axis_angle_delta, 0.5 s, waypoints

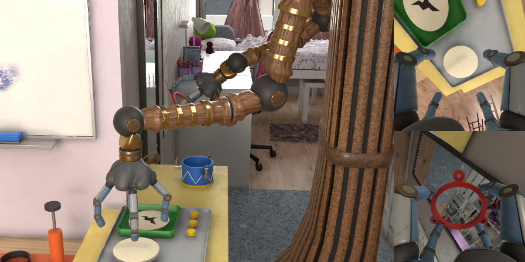R 512 -350 228, 76 -7 -65, 63 -21 75, 129, tips 0 -76 179, 75 0 179, 0 72 179, -74 0 179. L 537 475 131, 0 -1 -100, -96 -28 0, 151, tips 0 86 178, 86 0 179, 0 -85 179, -86 0 179. Camera 209 1738 829, 11 -94 -32, -99 -12 0

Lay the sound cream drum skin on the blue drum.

right position: 0.0 0.0 0.0; rotation: 0.70 0.72 0.04 0.1; gripper: 11.4; thumb: 0.0 1.0 -0.1; index: -2.4 0.3 -0.3; middle: 0.0 -2.2 -0.3; ring: 2.4 0.4 -0.3
left position: -0.1 -0.1 -4.9; rotation: 0.90 0.44 -0.07 0.4; gripper: 15.1; thumb: 0.0 0.0 0.0; index: 0.0 0.0 0.0; middle: 0.0 0.0 0.0; ring: 0.0 0.0 0.0
